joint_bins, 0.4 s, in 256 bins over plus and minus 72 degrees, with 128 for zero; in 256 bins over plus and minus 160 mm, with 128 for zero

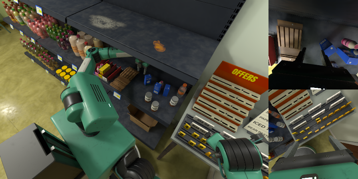R joints 133 85 -81 132 -73 113 -120, 357 -410 372, 41 -9 -91, -21 -98 0, 110. L joints 86 43 -79 91 87 -98 57, 639 251 126, 0 0 -100, 16 -99 0, 52. Torso joints 440. Base. Camera 39 -248 916, 43 41 -81, 71 -70 2

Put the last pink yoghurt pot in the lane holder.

128 128 128 128 128 128 128 255 129 101 128 108 125 127 135 120 128 128 128 128
